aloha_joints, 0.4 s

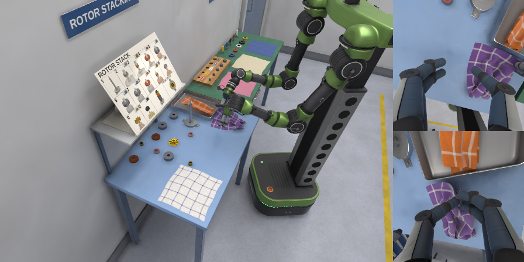R joints -3 -1 107 42 -67 123, 543 -107 69, 25 17 -95, -54 -79 -28, 0, tips 0 -6 142, 12 7 144, -12 7 144. L joints -7 14 100 46 -99 93, 572 70 118, 25 -13 -96, -22 -97 8, 47, tips 0 33 146, 12 -32 147, -12 -32 147. Torso joints 638. Base. Camera 815 1207 1153, -6 -71 -70, -100 6 2
[-0.117, 0.237, 1.750, 0.807, -1.723, 1.619, 0.37, 0.000, 0.033, 0.146, 0.012, -0.032, 0.147, -0.012, -0.032, 0.147, -0.053, -0.024, 1.875, 0.729, -1.163, 2.144, 0.00, 0.000, -0.006, 0.142, 0.012, 0.007, 0.144, -0.012, 0.007, 0.144, 0.638, 0.000, 0.000, 0.000]

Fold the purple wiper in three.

[-0.226, 0.330, 1.570, 0.724, -1.642, 1.789, 0.38, 0.000, 0.033, 0.146, 0.012, -0.031, 0.147, -0.012, -0.032, 0.147, 0.040, -0.090, 1.840, 0.995, -1.079, 1.940, 0.00, 0.000, 0.010, 0.132, 0.012, -0.007, 0.137, -0.012, -0.007, 0.138, 0.638, 0.000, 0.000, 0.000]
